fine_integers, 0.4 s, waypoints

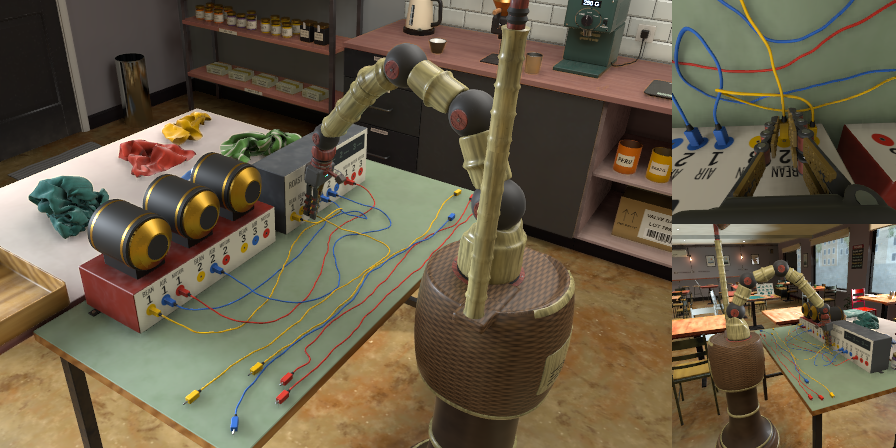R 700 -92 69, 18 2 -98, -8 100 0, 13. Base. Camera -507 1333 1135, 53 -68 -51, -78 -62 1
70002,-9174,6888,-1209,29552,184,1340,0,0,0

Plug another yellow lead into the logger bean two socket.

71330,-9171,7265,-1207,29290,162,45,10,3,1
